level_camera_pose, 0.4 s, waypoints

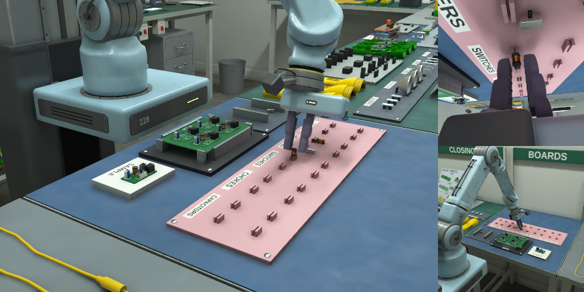R 122 292 719, -17 93 -31, 89 1 -46, 13. Base. Camera 319, 0 38 92, 100 0 0
R531573430483593469589501454013 B500500500

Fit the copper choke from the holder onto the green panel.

R530573429500600500584500446013
